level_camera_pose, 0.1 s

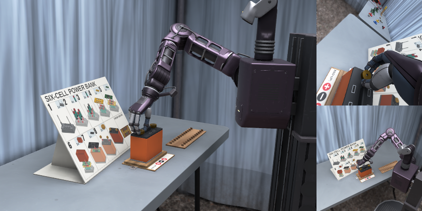R -48 380 1214, 0 100 0, -69 0 -72, 22, tips 13 24 105, 20 58 105, 5 58 105, -8 33 56, -18 33 50. Base. Camera 505, 1 23 97, 100 -3 0
R488595553500600500431500428022t500500500i500500500m500500500r500500500l500500500 B500500500

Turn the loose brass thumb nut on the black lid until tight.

R488595554500600500428500430005t501506497i499494499m500493499r500500499l500500499
